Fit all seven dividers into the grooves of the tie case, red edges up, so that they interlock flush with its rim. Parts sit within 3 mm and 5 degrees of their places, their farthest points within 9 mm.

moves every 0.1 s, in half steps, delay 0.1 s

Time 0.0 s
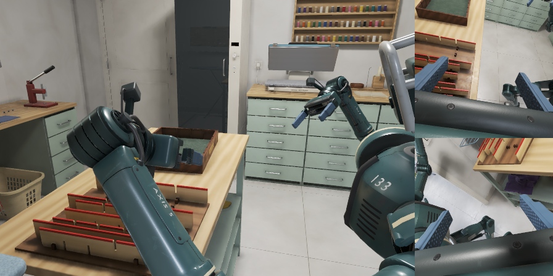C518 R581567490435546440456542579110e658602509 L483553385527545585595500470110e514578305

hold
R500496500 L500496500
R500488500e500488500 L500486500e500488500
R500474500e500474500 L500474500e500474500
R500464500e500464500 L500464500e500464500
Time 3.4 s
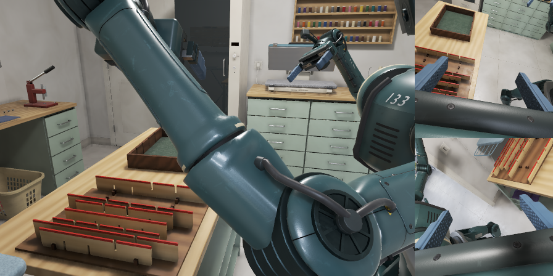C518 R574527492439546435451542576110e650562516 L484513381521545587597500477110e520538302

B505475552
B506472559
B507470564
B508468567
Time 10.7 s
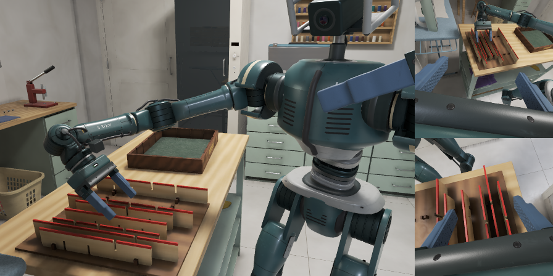C518 R450599410567573484477500403087e464557474 L536513332431545557564500577110e622538330

R498518505501500502460
R497518503501500502460
R499518503501500502460
R499518504501500502460
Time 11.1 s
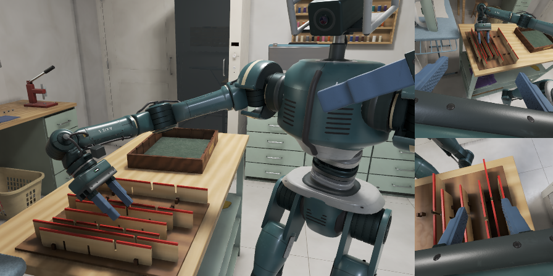C518 R449602411566574484477499403055e464558475 L536513332431545557564500577110e622538330

R498518505501500502463
R498518505501500504500
R498518505
R498518505499500503500
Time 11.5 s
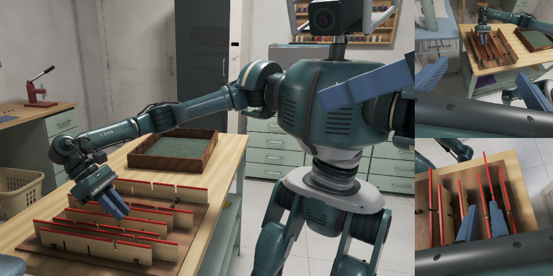C518 R449606412564575485477500403019e464559476 L536513332431545557564500577110e622538330

R497520503499500503500
R497522503501500502500
R497526503501500504500
R495528504
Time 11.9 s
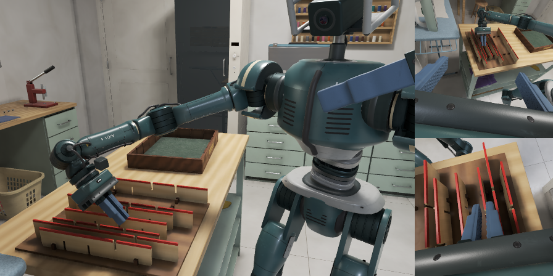C518 R448611413563576485477499403009e464561476 L536513332431545557564500577110e622538330

R494528502501500502500
R496526501501500502500
R497522503501500504500
R497522503
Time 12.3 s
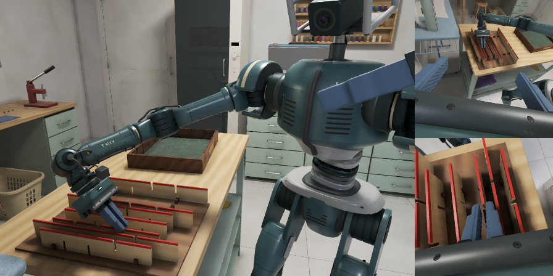C518 R447617414561578485477499403009e465563475 L536513332431545557564500577110e622538330

R497524503501500502500
R496528501501500502500
R494528500
R494526500501500504500
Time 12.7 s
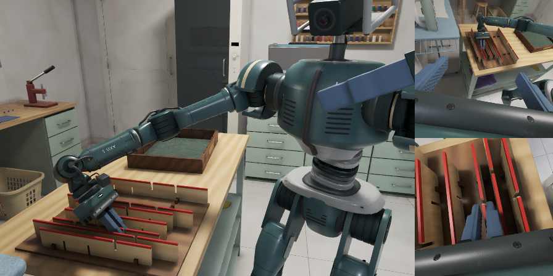C518 R446623414560579486478499403009e466564474 L536513332431545557564500577110e622538330

R496522501501502504491
R497514499
R499506496
R499502498
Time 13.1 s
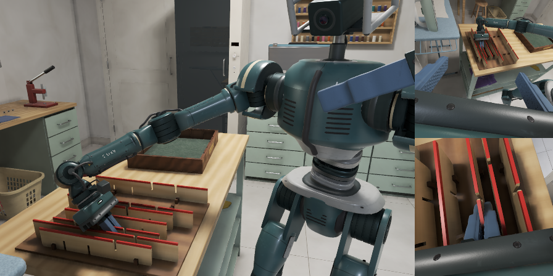C518 R445626414559580486477499403004e467565472 L536513332431545557564500577110e622538330

hold
hold
hold
R500482500
R500458500
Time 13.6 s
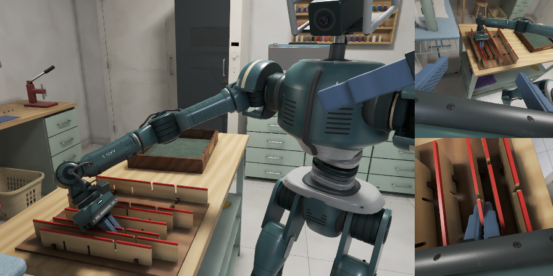C518 R445626414559580486477500403003e467565471 L536513332431545557564500577110e622538330

R498428501
R499410504498502501500
R501412523500514500500
R501426546500530500500
